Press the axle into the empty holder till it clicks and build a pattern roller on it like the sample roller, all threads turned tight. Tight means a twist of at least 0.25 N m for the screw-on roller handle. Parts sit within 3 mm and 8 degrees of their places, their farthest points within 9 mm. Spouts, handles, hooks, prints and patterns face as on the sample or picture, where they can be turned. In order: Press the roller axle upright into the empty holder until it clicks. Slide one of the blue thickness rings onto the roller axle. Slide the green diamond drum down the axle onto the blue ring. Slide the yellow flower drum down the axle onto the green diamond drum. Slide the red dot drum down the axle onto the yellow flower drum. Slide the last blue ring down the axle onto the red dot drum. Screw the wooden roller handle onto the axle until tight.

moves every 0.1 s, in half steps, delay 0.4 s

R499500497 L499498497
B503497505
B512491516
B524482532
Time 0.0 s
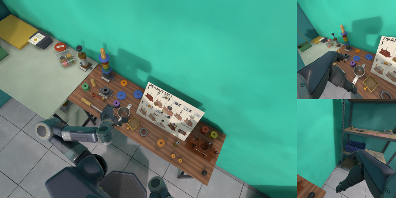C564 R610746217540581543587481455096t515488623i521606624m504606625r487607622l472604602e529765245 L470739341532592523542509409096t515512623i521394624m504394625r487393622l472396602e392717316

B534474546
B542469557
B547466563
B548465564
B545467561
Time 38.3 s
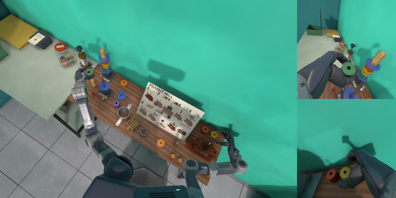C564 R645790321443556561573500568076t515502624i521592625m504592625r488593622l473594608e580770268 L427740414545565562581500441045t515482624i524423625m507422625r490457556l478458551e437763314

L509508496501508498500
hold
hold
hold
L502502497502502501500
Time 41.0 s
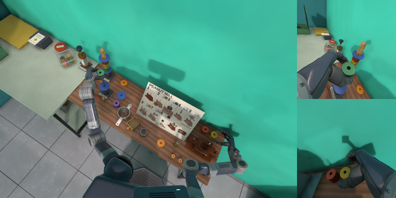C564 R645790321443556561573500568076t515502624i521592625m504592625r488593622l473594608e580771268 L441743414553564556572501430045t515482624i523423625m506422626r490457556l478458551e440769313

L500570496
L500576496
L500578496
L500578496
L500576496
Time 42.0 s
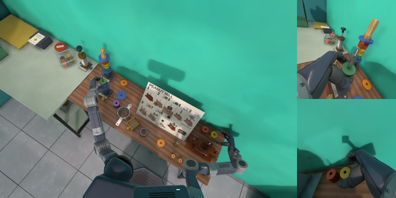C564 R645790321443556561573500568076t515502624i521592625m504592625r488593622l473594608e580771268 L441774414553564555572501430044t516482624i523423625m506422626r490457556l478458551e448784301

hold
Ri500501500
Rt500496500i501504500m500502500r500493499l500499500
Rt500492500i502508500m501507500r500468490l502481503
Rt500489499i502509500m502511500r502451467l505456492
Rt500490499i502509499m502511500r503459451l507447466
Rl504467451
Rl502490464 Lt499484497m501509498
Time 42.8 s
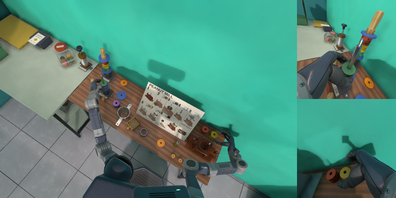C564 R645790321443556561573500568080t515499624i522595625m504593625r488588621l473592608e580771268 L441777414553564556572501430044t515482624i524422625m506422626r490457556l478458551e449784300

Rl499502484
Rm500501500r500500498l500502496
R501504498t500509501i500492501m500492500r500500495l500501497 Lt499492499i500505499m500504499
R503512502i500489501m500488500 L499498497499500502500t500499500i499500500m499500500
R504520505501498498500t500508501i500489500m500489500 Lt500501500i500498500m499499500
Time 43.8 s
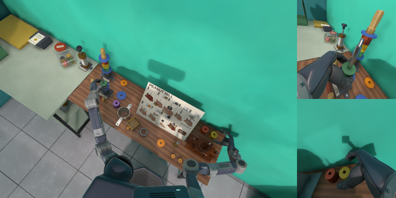C564 R646793322443556561573500569082t515497624i524593625m506594625r490540566l479539559e581771267 L441777414553565555572501430048t516483624i524421625m506421626r490457556l478458551e449784300

Rt499490499i500504499m500503500r500500501l500500501 L480480468503502499500i500493500r500501503l501502504e485502486
Rt500490499i500504499 L472472450501506498500r500499505l501501506
L475466437500510500500r500501505
L493462436500512500500r500501505
L515466441500512500500r500500502
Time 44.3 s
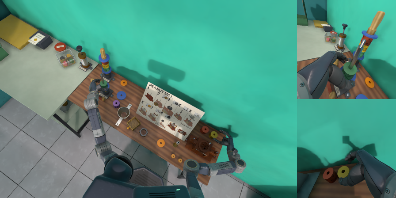C564 R646795323443556561573499569058t515514625i524587626m506587625r490541565l479539558e581772267 L439776411553564555572501430079t515500625i524406625m506406626r490459560l478460554e447785298

L536468454500512500500r500500501
L553476472500512500500
L570484490500512500500
L580496505500510500500
L580506515500510500500e512502507
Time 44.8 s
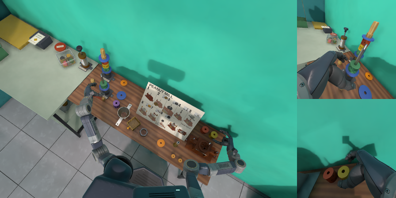C564 R646795323443556561573499569075t515502624i524592625m506592626r490540566l479539559e581772267 L438767396558564551565501424081t515501624i524405626m506405626r490460566l479461559e446786293

L567508514500512500500e507500507
L549502505500512500500
L530500497500508500500
L512498496
hold
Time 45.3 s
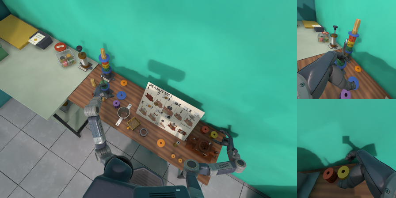C564 R646795323443556561573499569075t515502624i524592625m506592626r490540566l479539559e581772267 L457766396563564544557501418081t515501624i524405626m506405626r490460566l479461559e449787295

hold
R496510502t500505500i500496500m500496500
R493522507497502501500i500495500m500495500
R490530508t500505500i500495500m500495500
R491532506500500500500t500505500i500495500m500495500
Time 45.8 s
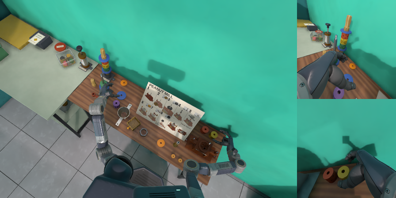C564 R646795323443556561573499569075t515502624i524592625m506592626r490540566l479539559e581772267 L463766396565564541553501415081t515501624i524405626m506405626r490460566l479461559e450788295

R492526505t500505500i500495500m500495500
R495518504t500505500i500495500m500495500 L502498497
Rt500504500i500495500m500495500
Rt500504500i500495500m500495500
R499498497t500504500i500495500m500495500
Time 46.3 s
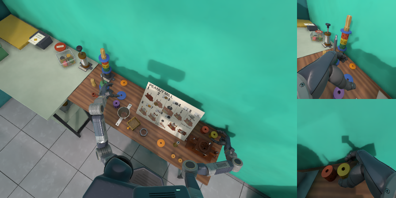C564 R644802325443556560573500568062t515508624i523585625m506585626r490540566l479539559e579774265 L462766396565564541553501415081t515501624i524405626m506405626r490460566l479461559e450788295

Rt500504500i500495500m500495500
Rt500504500i500495500m500494500
Rt499500500i501500500m500499500
Rt500507499i500498500m500497499r500500499
Rt501515498i499495499m500495498r500500497l500500497
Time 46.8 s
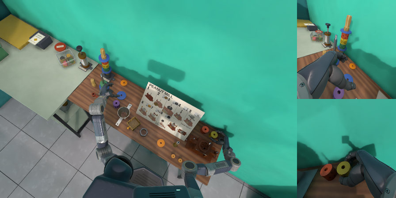C564 R643804325443556560573500568048t515514624i523578625m506578626r490540566l479539559e578774265 L463766396565564541553501415081t515501624i524405626m506405626r490460566l479461559e450788295

Rt501519497i499492499m500492497l501500497
Rr500500497
Rt501518497i499491499m500490498r499500497l501501498
Rl500500498
Rr500500497l500500498
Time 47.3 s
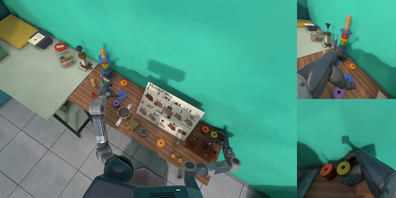C564 R643804325443556560573500568045t515516624i524576625m506576625r491540564l479539557e578774265 L463766396565564541553501415081t515501624i524405626m506405626r490460566l479461559e450788295

R499496497l500500498
Rr500501497l500501498
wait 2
R500478496500502500500t502518497r500501498l500501498e496490510 L490498482
R498454492500504500500e489486514 L478498463
R491428485502508501500e479484515 L467498447
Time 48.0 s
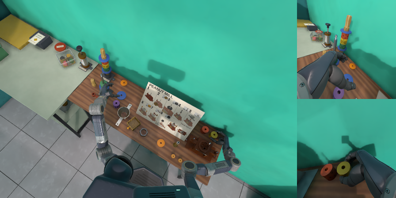C564 R643803325443556560573500568045t515516624i523575626m506576626r490541558l479540553e578774265 L463766396565564541553501415081t515501624i524405626m506405626r490460566l479461559e450788295

R481410481500510500500r499501499 L463498439
R467400484500510500500 L467498447
R452402494500510500500 L477498462
R440406505502510501500e440478517 L489498479
R432412514502510501500e437474515
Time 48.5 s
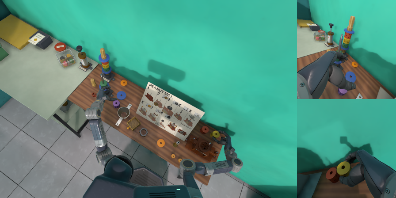C564 R641789323447556563577500564045t515516624i523575626m506575626r490542556l478541551e573771268 L456766386564564542554501416081t515501624i524405626m506405626r490460566l479461559e450790289

R429416519500508500500e435476509
R429416519500508500500e435474506
R430414513500510500500
R435412506500510500500
R446414499502510501500
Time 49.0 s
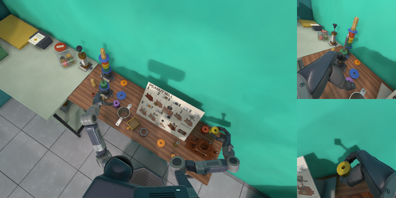C564 R625764326454557568583500556045t516516624i523575626m506575626r489542556l478541551e557766272 L453766381565564541553501415081t515501624i524405626m506405626r490460566l479461559e451791287

R457422494502510501500
R468440494500510500500
R477458495500508500500
R488478497
hold
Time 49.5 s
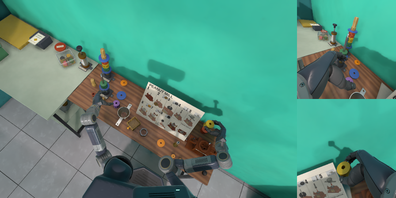C564 R609742328461556573588500547045t516516624i523575626m506575626r489542556l478541551e543758272 L453766381565564541553501415081t515501624i524405626m506405626r490460566l479461559e451791287

hold
hold
L499498497
hold
hold
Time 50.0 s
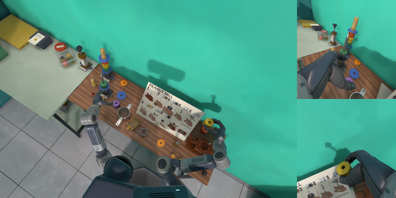C564 R606736328463556574590500544045t516516624i523575626m506575626r489542556l478541551e541756272 L453766381565564541553501415081t515501624i524405626m506405626r490460566l479461559e451791287

L499498497
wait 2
B500502500
B499506500
B498512500
B497520500
B497527500
B496533500
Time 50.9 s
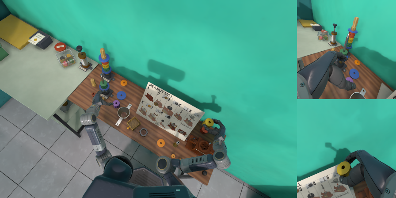C564 R606736328463556574590500544045t516516624i523575626m506575626r489542556l478541551e540756273 L453766382564564541553501415081t515501624i524405626m506405626r490460566l479461559e450791287

B495538500
R499498497 L498500499 B494543500
B493548500
B492552500
B492556500
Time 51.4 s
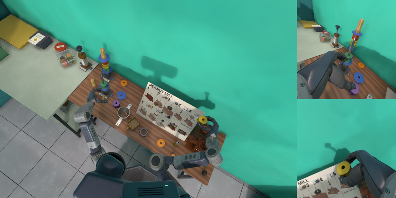C564 R593736333463556574590500544045t516516624i523575626m506575626r489542556l478541551e526756279 L440766387564564541553501415081t515501624i524405626m506405626r490460566l479461559e436791293

B492559500
B492562500
B491564500
B491566500
B491566500
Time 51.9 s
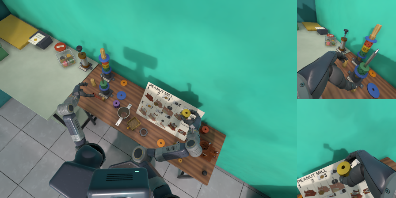C564 R567736345463556574590500544045t516516624i523575626m506575626r489542556l478541551e499756291 L414766399565564541553501415081t515501624i524405626m506405626r490460566l479461559e409791305

B491565500
B491564500
B491563500
B491561500
B492558500
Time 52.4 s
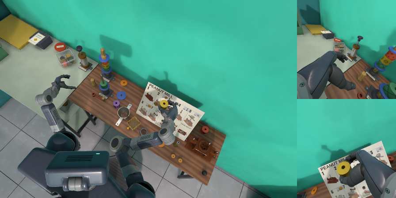C564 R534736360463556574590500544045t516516624i523575626m506575626r489542556l478541551e466756306 L381766414565564541553501415081t515501624i524405626m506405626r490460566l479461559e376791320

B493554500
B493550500
B493546500
B494541500
B496535500
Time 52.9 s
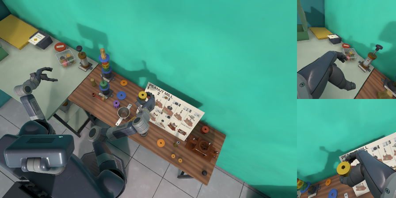C564 R503736373463556574590500544045t516516624i523575626m506575626r489542556l478541551e436756320 L350766427565564541553501415081t515501624i524405626m506405626r490460566l479461559e346791334

B496529500
B497522500
B498516500
B499509500
hold
